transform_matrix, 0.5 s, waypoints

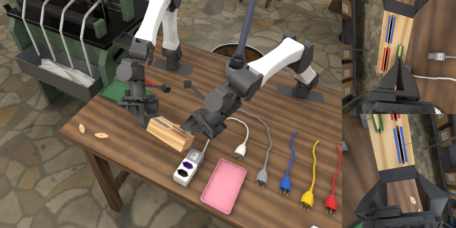R 505 -242 958, 62 26 -74, 78 -26 56, 68. L 508 -117 985, 32 -53 -78, -81 28 -52, 3. Camera 1020 6 1647, -62 -21 -75, -32 95 0
right matrix: 0.051 0.785 0.618 0.505 0.930 -0.263 0.257 -0.242 0.364 0.561 -0.743 0.958; gripper: 0.068
left matrix: -0.492 -0.811 0.317 0.508 -0.799 0.277 -0.533 -0.117 0.345 -0.516 -0.784 0.985; gripper: 0.003

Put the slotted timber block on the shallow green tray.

right matrix: 0.060 0.783 0.619 0.505 0.933 -0.265 0.244 -0.244 0.355 0.563 -0.746 0.958; gripper: 0.058
left matrix: -0.506 -0.795 0.335 0.511 -0.791 0.273 -0.548 -0.119 0.344 -0.542 -0.767 0.980; gripper: 0.000
